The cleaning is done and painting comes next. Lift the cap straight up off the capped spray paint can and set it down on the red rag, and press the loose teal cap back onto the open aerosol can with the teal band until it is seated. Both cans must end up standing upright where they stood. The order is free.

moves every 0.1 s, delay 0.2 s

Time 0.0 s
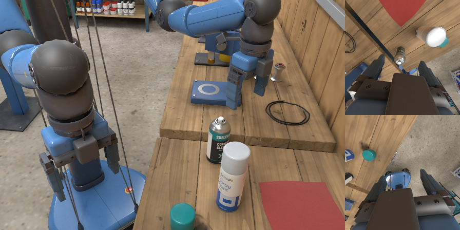C536 R461605343500600500421500439094e414568404 L547603408500600500421500439094e500568469

hold
R508500506498499497500 L500499496496502498500
R521502514494497493500 L499497490491504495500
R531503520490495490500 L499496487488505493500
R537503524489495488500 L499495486487506492500
R540503526488494487500 L499494486486506492500
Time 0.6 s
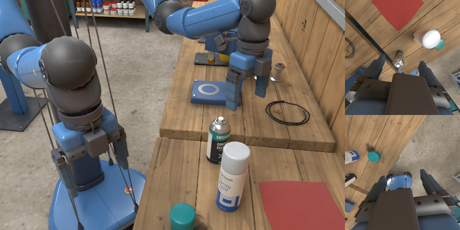C536 R469606347510599492423502436094e414574410 L546602404506599489418499443094e498572471

R541503527488494486500 L499495486486506493500
R541503526488494486500 L499495485487506493500
R541503525488494487500 L499495485487505492500
R541503526488494487500 L498495485486505492500
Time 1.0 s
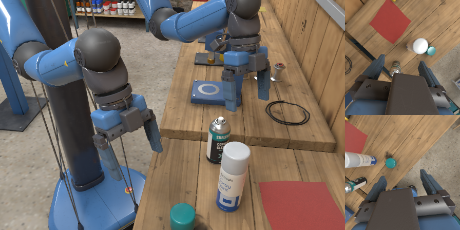C536 R485607358528593478429504430094e414582420 L546600399514594470413497451094e495577474

R540502527488494486500 L498495486487506493500
R540501527488494486500 L499494486487506493500
R541501527488494486500 L499494486487506492500
R541501527488494486500 L498495490490504494500
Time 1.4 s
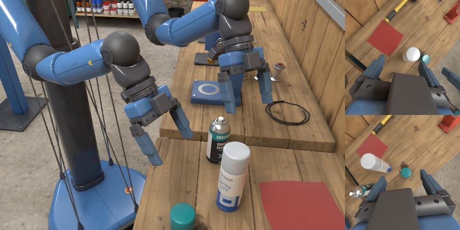C536 R506609371550578464438504422094e413590434 L545598391522583448408499460094e490584480

R540501527488494486500 L499498495
R535501524489495488500
R529501520491496490500 L500500500
R519500513495497493500
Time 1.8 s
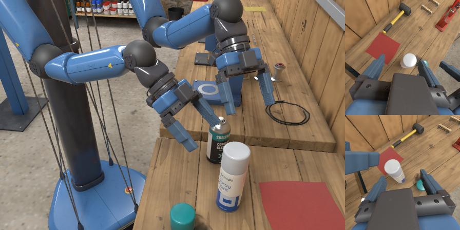C536 R523609382568559456445501416094e413592442 L545597388524577440407500463094e489586482

R507500505498498497500
hold
hold
hold
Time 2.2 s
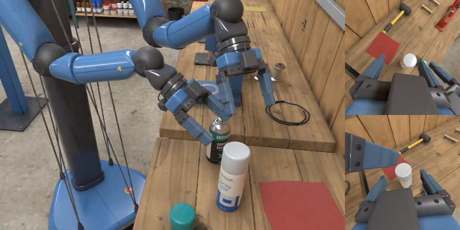C536 R528609386572553456448500415094e413592443 L545597389524577440407500463094e489586482

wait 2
R500501501
R500503501e500504500 Le501503499
R499506500e500507500 L499499500e502505498
R499508500e500509500 Le502507497
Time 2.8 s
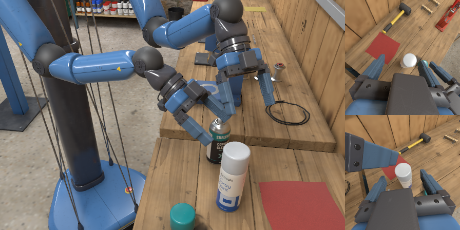C536 R528610386572553456448500415094e413593443 L545597389524577440407500463094e489586482

R500510500e501511500 Le503507497
R500513500e501513500 Le504509496
R500515500e501515500 Le504510495
R500516500e500517500 L500499500e505511495
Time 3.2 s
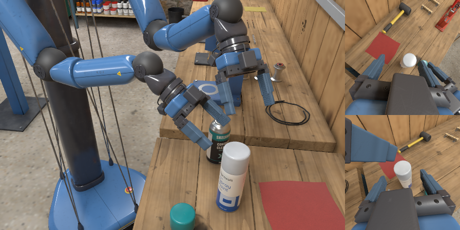C536 R528613386572553456448500415094e413596443 L545597388524577440407500463094e489589481

R500517500e501518500 Le505512494
R500518500e501519500 Le505512494
R500520500e500520500 L500499500e505512494
R500521500e500520500 Le506512493
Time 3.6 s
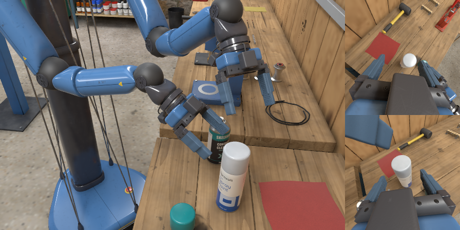C536 R528622386572553456448500415094e413606443 L545597388524577440407500463094e492595478

R499521500e500521500 Le506512493
R499521501e500521500 Le506512493
R500521501e500520500 Le506511493
R500520500e501520500 Le506511494
